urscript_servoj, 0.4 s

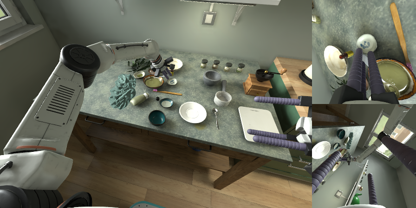R joints 145 105 45 134 129 67 -62, 414 -192 311, 13 96 -27, -94 20 26, 116. L joints 100 21 53 50 -26 -53 107, 866 138 68, 33 -40 -86, -92 5 -38, 17. Torso joints 750. Camera 131 19 645, 63 17 -76, 26 -96 0
servoj([2.5384, 1.8307, 0.7905, 2.3350, 2.2486, 1.1658, -1.0809]) # right
rq_move(0) # right
servoj([1.7385, 0.3623, 0.9295, 0.8783, -0.4563, -0.9231, 1.8642]) # left
rq_move(217) # left
set_torso([0.750])

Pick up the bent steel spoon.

servoj([2.5382, 1.8311, 0.7910, 2.3354, 2.2480, 1.1656, -1.0800]) # right
servoj([1.7507, 0.3517, 0.9149, 0.8785, -0.4627, -0.9306, 1.8806]) # left
rq_move(230) # left
